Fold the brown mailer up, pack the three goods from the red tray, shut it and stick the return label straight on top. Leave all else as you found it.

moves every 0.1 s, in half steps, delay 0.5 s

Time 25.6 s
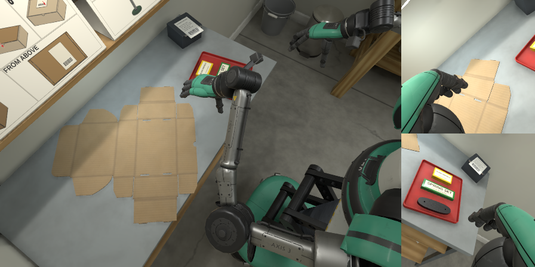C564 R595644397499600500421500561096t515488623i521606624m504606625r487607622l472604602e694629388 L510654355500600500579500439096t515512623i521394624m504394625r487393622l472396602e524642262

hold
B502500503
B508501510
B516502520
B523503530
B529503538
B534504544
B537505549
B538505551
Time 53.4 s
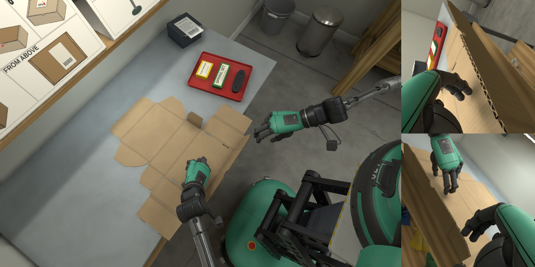C564 R563678334476597499403476497040t515519624i524574625m506574625r490540566l478540560e676635372 L502698307461586533443506418070t515495624i524411625m506411626r490459566l478461559e534640197

L498516499t504499500
R497506501
R498528506501498503500 Lt505499501
R496554509500498506500 Lt506499501i502500501
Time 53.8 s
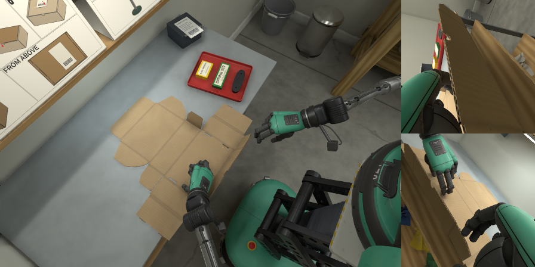C564 R563678334476597499403476497040t515519624i524574625m506574625r490540566l478540560e675635372 L502699306456581538443507418070t512496624i523411625m506411626r490459566l478461559e536640194

R495568511499498508500
R493564512500498506500 Lt507499501i503500501
R480532526499500502500 Li503499500
R464500539499502497500
R452484543500504494500 Lt507499500
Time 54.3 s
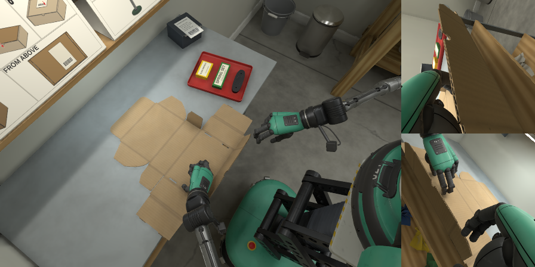C564 R563680334475597499403475497040t515519624i524574625m506574625r490540566l478540560e676636371 L502699306456581538443507418070t512496624i522411625m506411626r490459566l478461559e536640194

R445484533502508490500
R439484516501516487500m501502500 Lt508499500
R436488497499526487500
R441490480497532486500
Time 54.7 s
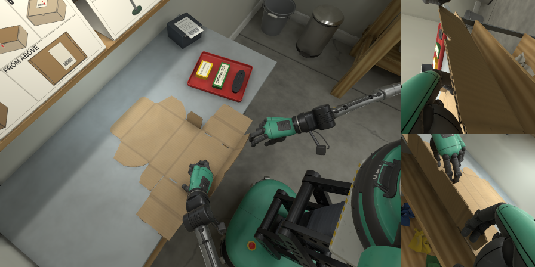C564 R561692337471596498404471496040t515519624i524574625m506574625r490540566l478540560e677638369 L502699306456581538443507418070t513496625i523411626m506411626r490459566l478461559e536640194

R451492467497534486500 Lt508498500
R461496458499534487500i500503500m499500500
R470498453498534488500t500503500i500500501m499498500 Li502499499
R469502450498532490500i500499500m500499500 Lt509498501
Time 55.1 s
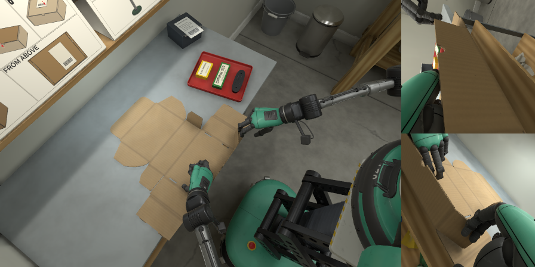C564 R551689344477597501403477502040t515519624i524574625m506573625r490540566l478540560e666643370 L502699306456581538443507418070t514496624i524411626m506411626r490459566l478461559e536640194

R467506449497530492500t501508499i500496499m500497499r500500498l501500498
R474506459498526495500t501513498i500494499m500494499r500500497
R484504472501522498500t502517496i500493498m500492498r500500497l501500497 Li502499501
R492502482500518500500t501513497i500494499r500500497
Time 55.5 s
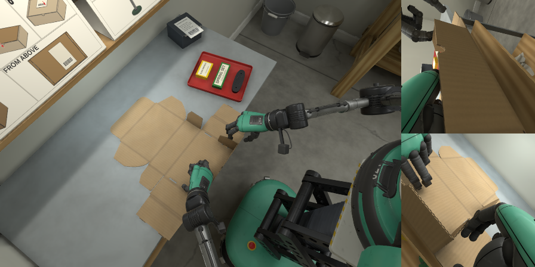C564 R541687338488599503404487525040t515519624i523573625m507575625r490540566l478540560e650657359 L502699306456581538442507419070t514496624i524411626m506411626r490459566l478461559e536640194

R496500488500514500500t501510498i500492499m500495499r500500497l500500498 Lt509498500
R498500490500512500500m500496500r500500497l500500498e489502489
R499502491500510500500t501506499i499494499m500496500r500500497l500500498 Lt509498500
R500502494t501507499i499495499m500496500r500501497l500501498 Lt510498500i502500500
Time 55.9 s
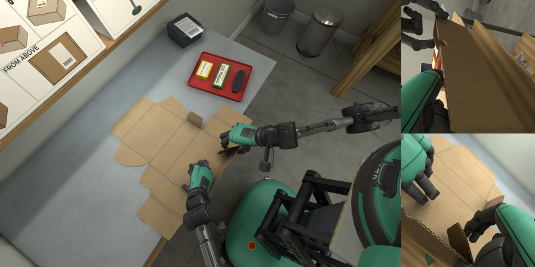C564 R535688328494600503411493546030t515525624i523569625m506571624r490540564l479540558e638663346 L502699306455581537443506418070t514496624i524410625m506411626r490459566l478461559e536640194

R502502494t501507498i500495499m500496499r500501497l500501498
R502500496t501501500i500497500m500499500l500501498
R502502496t501499501i500497500m500500501r500501498l500501498
Rt501502500m500500501
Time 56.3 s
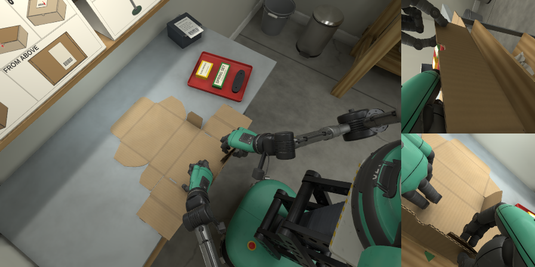C564 R535688325494600504417493555012t515536622i523561624m506564623r490540561l479540555e634665341 L502699306456581538442507418070t514496624i524410625m506411626r490459566l478461559e536640194

Rt501505499i500497499m500499500r499501499l500501499 Li501500501
Rt501508497i500497499m500498499r499502499 Lt510498501
Rt501509497i500496499m500497499
R497500501t501507498i500497499m500499500r500501500
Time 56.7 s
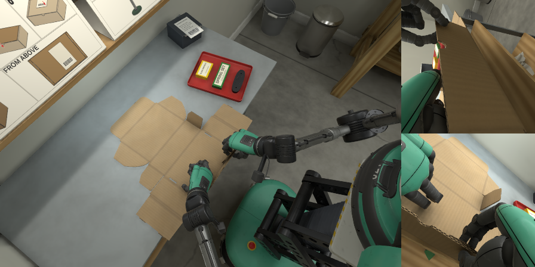C564 R536688323494600504418493557007t515538622i523559624m506559622r490541557l478541553e634665340 L502699306456581538442507419070t515496624i524410625m506411626r490459566l478461559e536640194

R497496501t500501500i500499500r500499500
R497492501t500499501i499500500m500502501
R497486501t500498500i500501500m500503500r500499500 Li501499499
R497480501t500498500i500502500m500504500 L497514497
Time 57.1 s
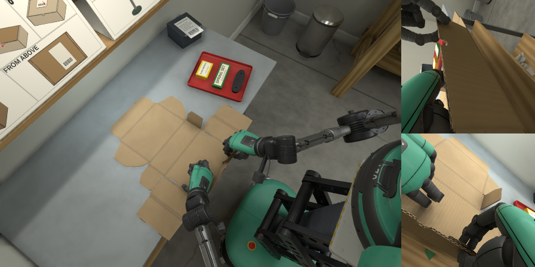C564 R536688323494600504418493557007t515537623i523558624m506559623r490542556l478542551e635665340 L502699306456581538442507419070t515496624i524411626m506411626r490459566l478461559e536640194

R497458501t500498500i500502500m500504500 L482488492
R495440502500498500500m500502500 L462462486500500496500
R483458504499486497500t500492500i500507500m500507501r500499502l500499501 L449452487506496490500t504500499i499500500
R470486505500472496500t500485501i500514501m500513502r500499506l501497503 L447462487510490480500t494501499
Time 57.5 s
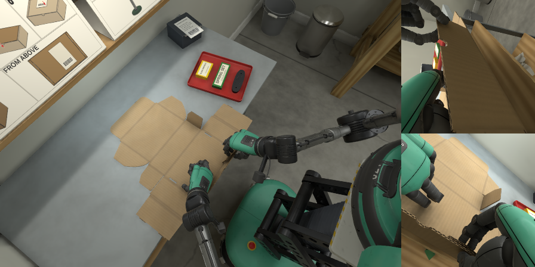C564 R536687323494600504418493557008t515536623i523559625m506558623r490542556l478542551e635665340 L502699306456581538442507419070t515496625i524411626m506411626r490459566l478461559e536640194

R462502508500464496500t500481501i501518501m500518502l501497504 L445478486513486475500t492502499i499501500
R461504510498464495500t500480501i501519501m500519501l501499505 L444486490516484472500t493502500
R461506510498464495500t501485500i500514500m500514500r500500502l500500504 L442490489516484472500
R462506508499462497500r500500502l500500503 L443490487516484472500
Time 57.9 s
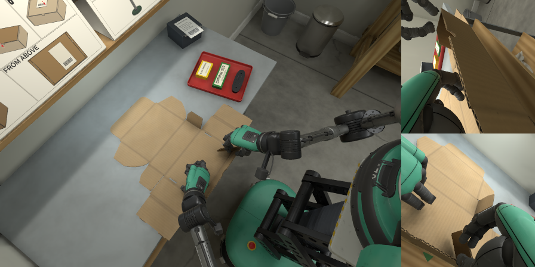C564 R535679323494600504418493557014t514533623i523561625m506563623r490542556l478542551e631665340 L498696304457582537443507418069t523494625i525410625m506411626r490459566l478461559e535638193

R466510508499464497500r500500502 L441490486516484472500
R472520506497464497500t500498500r500500502l501500502 L443492487516482472500
R479546504497468497500r500500502 L443492487516482472500
R486570503498472499500 L443492487516484472500
